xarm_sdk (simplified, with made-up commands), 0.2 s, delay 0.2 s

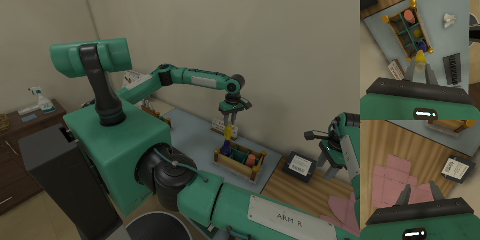R 548 -541 241, 0 0 -100, 87 50 0, 52. L 552 -141 277, 1 1 -100, -88 47 0, 28. Base. Camera -91 -458 772, 57 60 -56, 70 -71 -6
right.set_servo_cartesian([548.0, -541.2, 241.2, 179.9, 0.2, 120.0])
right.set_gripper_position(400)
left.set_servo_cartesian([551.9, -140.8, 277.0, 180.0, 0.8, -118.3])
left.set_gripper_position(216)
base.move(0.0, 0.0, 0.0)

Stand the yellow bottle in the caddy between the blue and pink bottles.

right.set_servo_cartesian([548.1, -541.2, 240.8, 179.9, 0.2, 120.0])
left.set_servo_cartesian([540.3, -214.1, 259.3, 180.4, 0.3, -111.8])
left.set_gripper_position(141)
